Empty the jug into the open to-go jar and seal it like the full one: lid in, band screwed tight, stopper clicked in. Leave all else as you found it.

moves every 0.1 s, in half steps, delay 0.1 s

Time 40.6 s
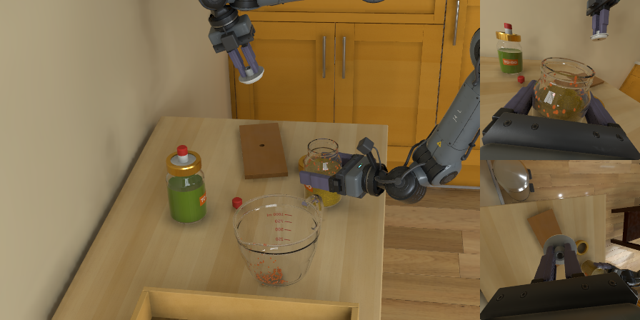C532 R498703675533594503594467489020e572650682 L526733620418510556556500583085e608649575

R555510408493484515500 L500500500500500500500
R553512407493484515500
R553512407493484515500
R551512407493484515500
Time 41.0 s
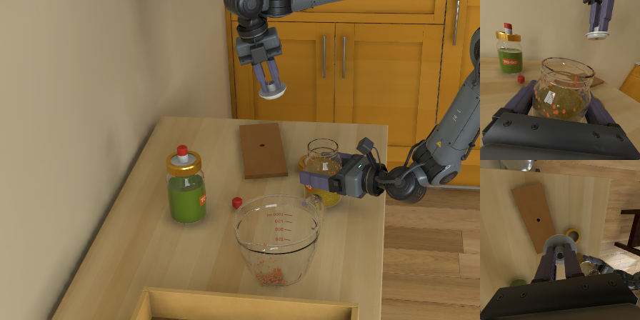C532 R510705655522598503598478502020e584648685 L526733620418510556556500583085e608649576

R550514409493484515500
R553514407495484515500
R553512407496484513500
R550512411496484513500
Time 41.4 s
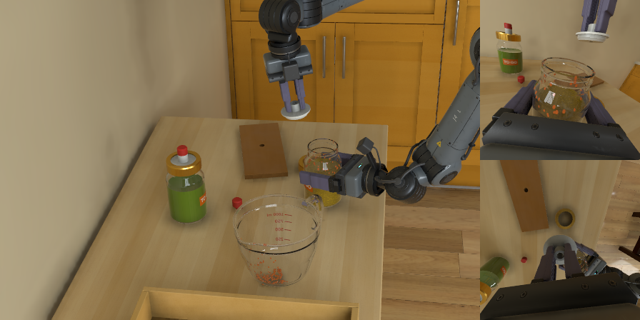C532 R522707634510599502598490515020e583648694 L526733620418510556556500583085e608649576

R548512416498486514500
R537510438499490510500
R522506461498492506500
R508504479499496504500
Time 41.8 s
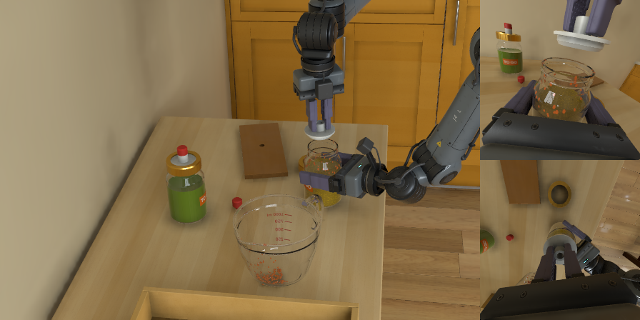C532 R532710618501600501597499524020e573649697 L526733620418510556556500583085e608649576

hold
R498500499
hold
hold
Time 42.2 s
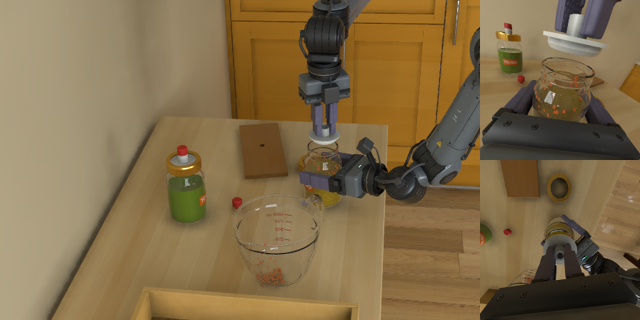C532 R533710616500600500597500525020e572649697 L526733620418510556556500583085e608649576

hold
R498500501
R496500501
hold
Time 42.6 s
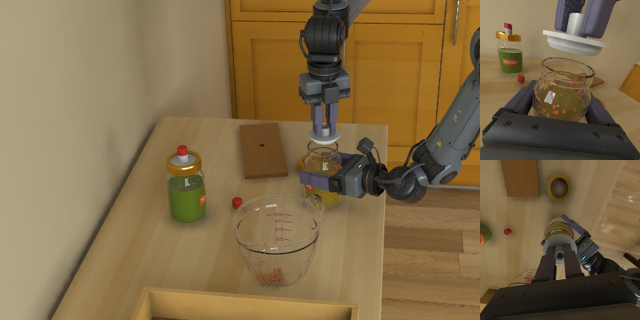C532 R533710616500600500597500525020e572649697 L526733620418510556556500583085e608649576

hold
R498510499
R498520501
R498526501
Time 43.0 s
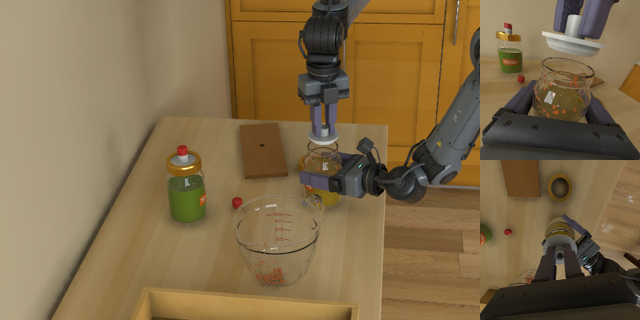C532 R532711616500600500597500525020e572650697 L526733620418510556556500583085e608649576

R499530502
R500526500
R500520500
R500510500
